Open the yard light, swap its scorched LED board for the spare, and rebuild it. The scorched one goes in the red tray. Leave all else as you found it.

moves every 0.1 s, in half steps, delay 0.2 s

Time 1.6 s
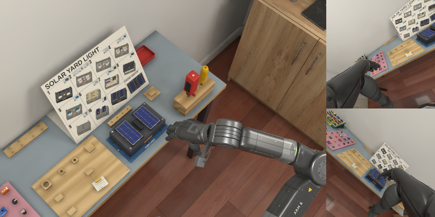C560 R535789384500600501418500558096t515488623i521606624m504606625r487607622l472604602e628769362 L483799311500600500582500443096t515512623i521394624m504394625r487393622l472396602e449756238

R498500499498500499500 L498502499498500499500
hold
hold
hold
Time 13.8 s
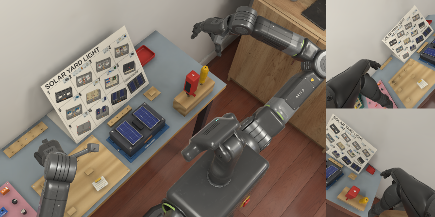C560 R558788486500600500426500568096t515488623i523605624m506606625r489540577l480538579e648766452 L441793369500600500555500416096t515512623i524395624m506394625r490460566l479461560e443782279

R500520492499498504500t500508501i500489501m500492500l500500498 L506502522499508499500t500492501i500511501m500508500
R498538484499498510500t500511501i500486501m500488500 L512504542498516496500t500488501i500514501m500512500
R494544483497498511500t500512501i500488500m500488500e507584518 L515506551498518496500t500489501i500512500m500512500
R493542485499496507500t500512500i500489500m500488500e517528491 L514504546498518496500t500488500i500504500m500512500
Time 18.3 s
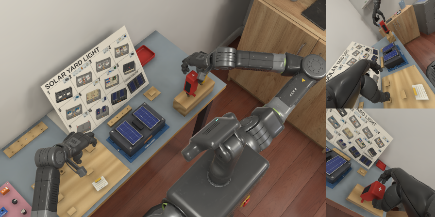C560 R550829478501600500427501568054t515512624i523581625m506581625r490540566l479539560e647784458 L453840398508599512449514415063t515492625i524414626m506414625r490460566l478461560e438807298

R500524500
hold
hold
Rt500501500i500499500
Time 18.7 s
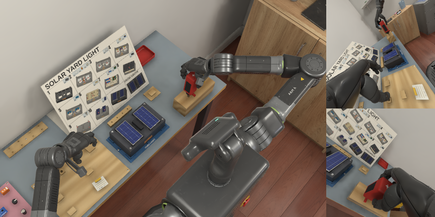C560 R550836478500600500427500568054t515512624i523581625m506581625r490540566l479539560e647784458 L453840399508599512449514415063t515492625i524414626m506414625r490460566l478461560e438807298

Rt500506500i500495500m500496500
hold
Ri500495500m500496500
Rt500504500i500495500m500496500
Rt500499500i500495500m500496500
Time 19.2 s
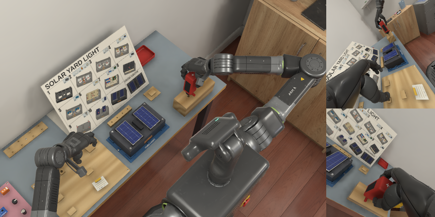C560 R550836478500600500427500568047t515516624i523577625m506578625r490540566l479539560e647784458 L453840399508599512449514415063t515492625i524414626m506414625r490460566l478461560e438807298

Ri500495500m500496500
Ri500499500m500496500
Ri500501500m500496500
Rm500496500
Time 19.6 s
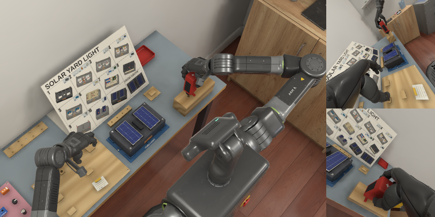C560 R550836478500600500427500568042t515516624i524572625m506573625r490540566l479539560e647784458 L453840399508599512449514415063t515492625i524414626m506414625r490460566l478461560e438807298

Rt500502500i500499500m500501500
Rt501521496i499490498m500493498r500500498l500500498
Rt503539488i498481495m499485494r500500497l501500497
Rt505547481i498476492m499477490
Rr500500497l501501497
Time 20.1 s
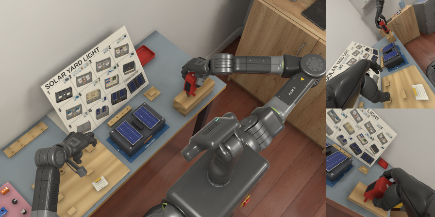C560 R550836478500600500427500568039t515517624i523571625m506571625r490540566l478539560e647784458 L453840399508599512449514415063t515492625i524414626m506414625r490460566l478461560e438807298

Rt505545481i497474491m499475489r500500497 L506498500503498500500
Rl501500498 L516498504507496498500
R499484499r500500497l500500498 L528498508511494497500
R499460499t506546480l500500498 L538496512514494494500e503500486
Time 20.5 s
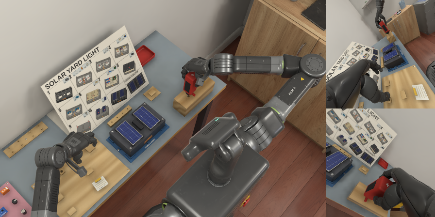C560 R550836478500600500427500568036t515520624i524570625m507571625r490540562l479540556e647784458 L453840399508599512450514415063t515492625i524414626m506414625r490460566l478461560e438807298

R500432500 L543496513518492493500e505504483
R500412500m498477490r500501497l500501498 L547496515521490492500
R493406496 L553498514521490492500
R484406490e436594552 L554498516521490492500
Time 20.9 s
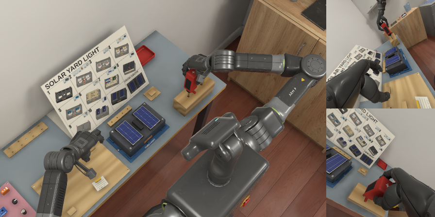C560 R550829478500600500427501568036t515519624i523570625m507570625r490540559l479540554e647784458 L461839402510597522455524414063t515492625i524414626m506414625r490460566l478461560e439807295

R463432478500498500500r499501499l500501499e386616570 L551498516521490492500
R433468460500496500500e356594570 L551498516522490491500
R407492444e354546560 L551500516522490491500
R401496438501496499500t505547480r500501499l500500499e372500544 L551498516522490491500
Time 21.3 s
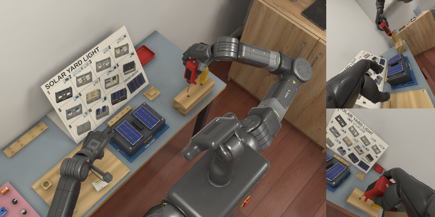C560 R547812476499600500427500568036t516519624i523570625m506570625r490541557l478541552e635799467 L472838406513592538463539416063t515492625i524414626m506414625r490460566l478461560e440810292

R404496438500496500500e392476532 L553498514521490492500
R408498440500496500500e397468523 L555496514521490492500
R410498441500496500500e401458516 L557496516521490492500
R408498443500496500500e403454509 L556498517522490491500
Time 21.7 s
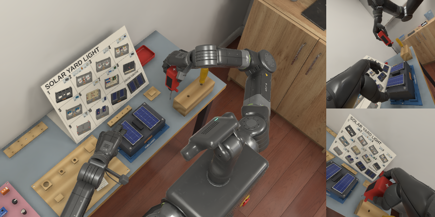C560 R527811465500600500425500566036t516519624i523570625m506570625r490542556l478541551e608803477 L483838410515584552472554421063t515492625i524414626m506414625r490460566l478461560e442818293

R407498441499496501500e398462499 L553498517523490494500
R407498441499496501500e399464492 L551498516522490494500
R410498441e401470485 L540496516520490494500
R417498445501496501500t504547480r500501500e406482479 L526498519515492495500
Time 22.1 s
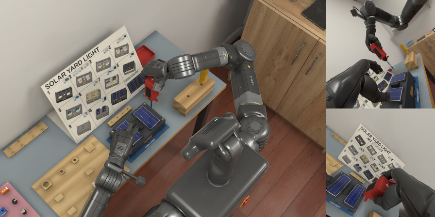C560 R508812453501600500423501564036t516519624i523570625m506570625r490542556l478541551e586795479 L495837414516574565480567429063t515492625i524414626m506414625r490460566l478461560e450836296

R430498455 L508498524511494497500
R447498466 L491498524
R470496479 L482498522
R489496492499498501500 L481498517
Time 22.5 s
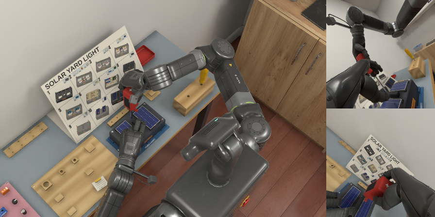C560 R490812442501600500421501562036t515519624i523570625m506570625r490543556l478541551e566790475 L500837419514565574487576436063t515492625i524414626m506414625r490460566l478461560e461850299

L487498510
L496498504501500499500
hold
hold
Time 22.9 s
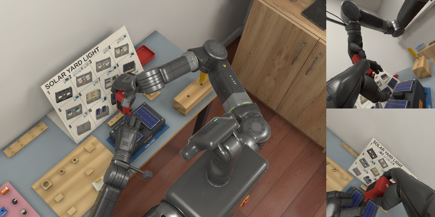C560 R485812440501600500421501561036t515519624i523570625m506570625r490543556l478541551e562790473 L496837422514565575488576436063t515492625i524414626m506414625r490460566l478461560e459848302

hold
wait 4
R504496498 L504498498
Rt503547480i498476492 L506498497
hold
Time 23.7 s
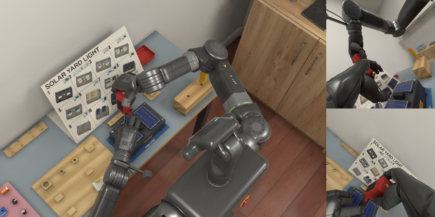C560 R486812440500600500421501561036t515519624i523570625m506570625r490543556l478541551e562790473 L496837423515564575488577437063t515492625i524414626m506414625r490460566l478461560e459848302

hold
R503496497 L500500503
L490504516
L479508527
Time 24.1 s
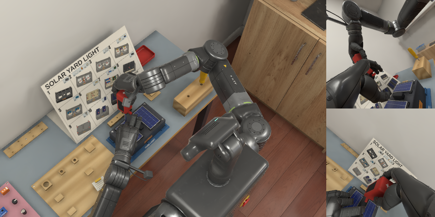C560 R486812440500600500421501561036t513520624i523570625m506570625r490543556l478541551e562790474 L497837423515564575488577437063t515492625i524414626m506414625r490460566l478461560e459849302

L478504526
L481500517
L485498510
L487498507
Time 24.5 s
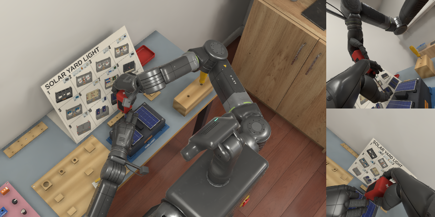C560 R486812440500600500421500561036t513520624i523569625m506570625r490543556l478541551e562790473 L493838427515564575488577437063t515492625i524414626m506414625r490460566l478461560e458847305

L489498506
Rt506546480 L489498506499498501500
hold
L497500500m497498501
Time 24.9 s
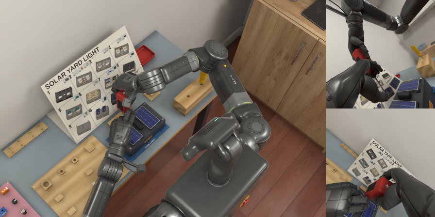C560 R485812440499600500421499561036t513520624i523570625m506571625r490543556l478541551e562790474 L491838429515564575488577437063t515492625i524414626m508415625r490460566l478461560e456845306

L514500488m497497501
L529500472m496497501
R500496494497492497500 L523500458490502502500
R493494493499482499500 L503500450482508505500m499500500
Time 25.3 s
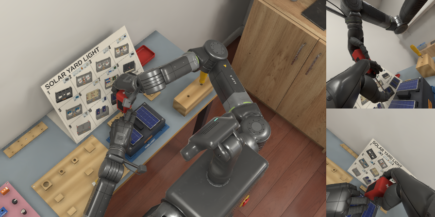C560 R486812440500600500421499561036t513520624i523570625m506570625r490543556l478541551e562790474 L492838428514564575487577437064t515492625i524414626m506413626r490460566l478461560e456846306

R486496492499472499500t507547480 L469498454475514509500m501501500
R483498492499466499500 L444498460471516511500m502501499
R483498492499462499500 L430496466469514512500
R484498490499464499500 L431496468471512511500
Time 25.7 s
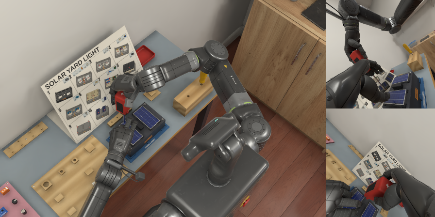C560 R484812438501600499412501548036t513520624i523570625m506570625r490543556l478541551e562791474 L490839418515575565479567428064t515493625i524414626m505413626r490460566l478461560e450836300

R484496490497464500500 L433496466471514511500
R486496489497464500500 L434496467469514509500
R484496490497462500500 L433496466468514511500
R483498489497462500500 L434496465468516511500
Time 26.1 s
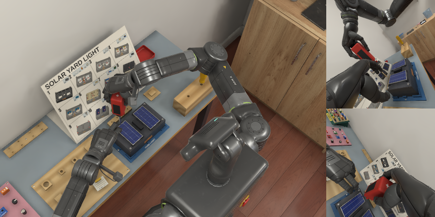C560 R480812436502600499403503523036t514520624i523570625m506570625r490543556l478541551e562793474 L475840410514588546467548419064t515493625i524414626m507413625r490460566l478461560e439809295

R483500489500464500500 L436496466469516512500
R486502489500466500500e490504496 L439496469471516511500
R490514493499476501500e499508499 L450498474475512509500e493480516
R497528497499488501500 L464498480482508507500
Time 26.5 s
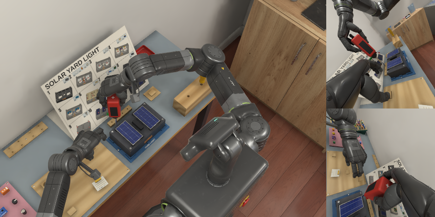C560 R475813434504600499400504496036t514520624i523570625m506570625r490543556l478541551e561795473 L460840403510597524455526414064t515493625i524414626m507413625r490460566l478461560e438802294

R503526500500496500500 L480498489489506506500
R504510498500498500500
R503498500t508547480
hold
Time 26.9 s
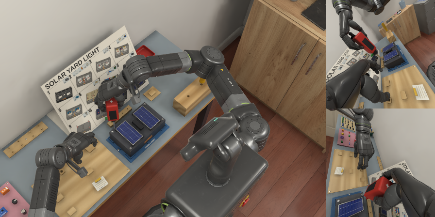C560 R474818434504600499401504487036t514520624i523570625m506570625r490543556l478541551e561798473 L453840399507599512449514415064t515493625i524414626m507413625r490460566l478461560e437799296

hold
hold
hold
R494496497
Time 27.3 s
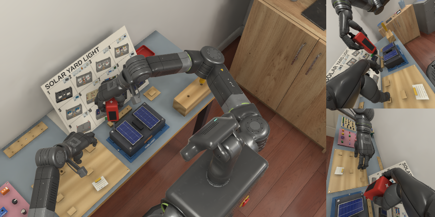C560 R474818434504600499401504487036t516519624i523570625m506569625r490543556l478541551e561798473 L453840399507599512449514415064t515493625i524414626m507413625r490460566l478461560e437799297

R487498496
R489498495t504547479
R497498497
R503498500
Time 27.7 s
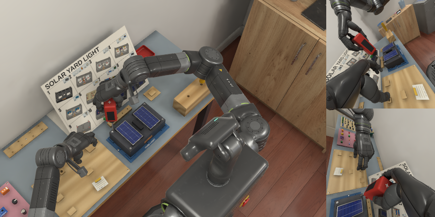C560 R472819433504600499401504487036t517519624i523570625m506569625r490543556l478541551e559798472 L453840399507599512449514415064t515493625i524414626m507413625r490460566l478461560e437799297

R504502501
R503502500 L503496500
R503502500
R503502500
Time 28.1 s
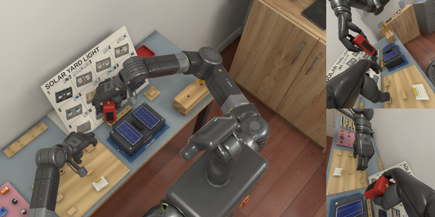C560 R472819433504600499401504487036t516519624i523570625m506570625r490543556l478541551e559798472 L453840399507599512449514415064t515493625i524414626m507413625r490460566l478461560e437799297

R504502498
R504500498t503547479
R503498500
hold
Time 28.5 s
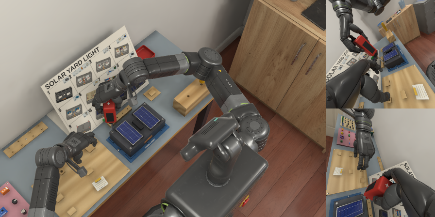C560 R472821433504600499401504487036t516519624i523570625m506570625r490543556l478541551e559799472 L453840399507599512449514415064t515493625i524414626m507413625r490460566l478461560e437799297

hold
R503492500
R503488500
R503486500
R503488500
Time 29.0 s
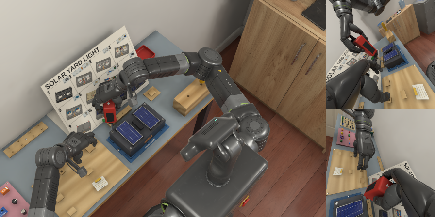C560 R472821433504600498401504487036t515520624i523570625m506570625r490543556l478541551e559799472 L453840399507599512449514415064t515493625i524414626m507413625r490460566l478461560e437799297

R503490500
hold
hold
hold
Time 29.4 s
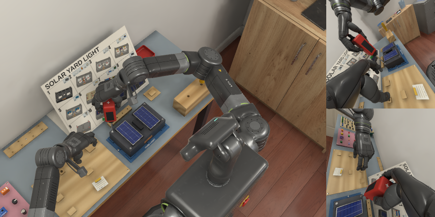C560 R472819433504600499401503487036t515520624i523570625m506570625r490543556l478541551e559798472 L453840399507599512449514415064t515493625i524414626m507413625r490460566l478461560e437799297

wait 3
R504498498
R503500497
R501500499
hold
R503500500
